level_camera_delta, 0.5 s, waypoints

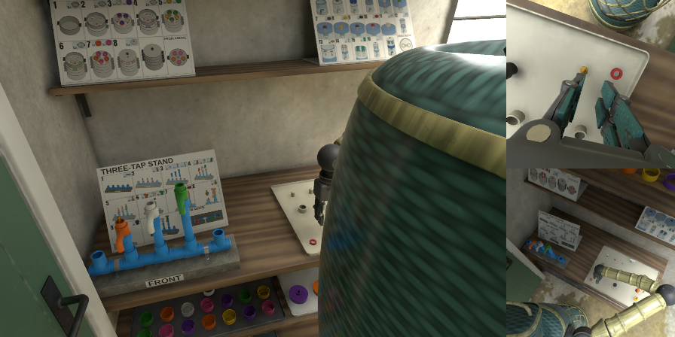R 229 634 783, 0 100 0, -97 -1 -24, 29. Base. Camera 722, -2 48 88, 100 4 0

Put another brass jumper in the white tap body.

R517519504500500499500 B500500500
